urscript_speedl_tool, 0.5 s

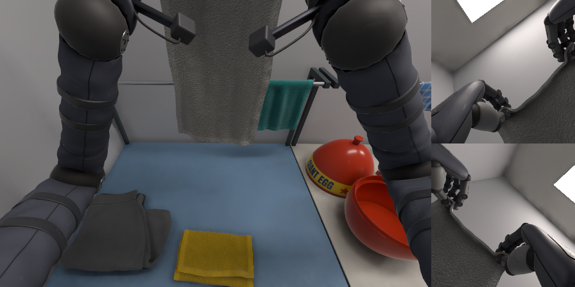R 100 -35 430, -8 7 99, -29 -96 4, 0, tips 16 41 124, 22 53 126, 5 51 125, -13 47 122, -27 49 109. L -77 -40 452, 16 7 98, -21 98 -3, 0, tips 16 -43 123, 24 -55 125, 5 -53 124, -12 -49 121, -28 -50 109. Base. Head 0 42. Camera 1493, 0 67 74, 100 0 0

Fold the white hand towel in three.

speedl(in_tool([0.000, 0.001, 0.000, 0.00, 0.00, 0.00]), a=5) # right
rq_move(255) # right
set_thumb([0.000, 0.000, 0.000]) # right
set_index([0.000, 0.000, 0.000]) # right
set_middle([0.000, 0.000, 0.000]) # right
set_ring([0.000, 0.000, 0.000]) # right
set_little([0.000, 0.000, 0.000]) # right
speedl(in_tool([0.000, 0.000, 0.000, 0.00, 0.00, 0.00]), a=5) # left
rq_move(253) # left
set_thumb([0.000, 0.000, 0.000]) # left
set_index([0.000, 0.000, 0.000]) # left
set_middle([0.000, 0.000, 0.000]) # left
set_ring([0.000, 0.000, 0.000]) # left
set_little([0.000, 0.000, 0.000]) # left
set_base([0.000, 0.000, 0.002])
set_head([0.00, 0.00])
